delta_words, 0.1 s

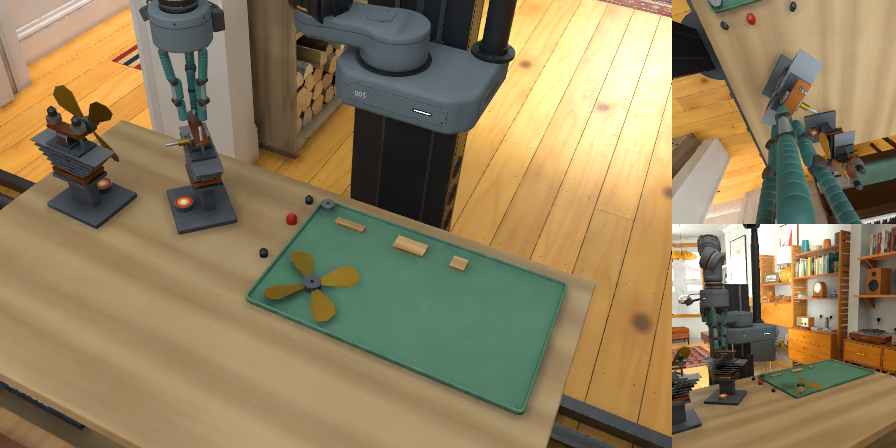R -239 691 1063, 1 100 0, 3 0 -100, 25. Base. Camera 899, 2 67 74, 100 -3 0

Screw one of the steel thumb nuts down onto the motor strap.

R down 2 cw 5 close 5 B500500500
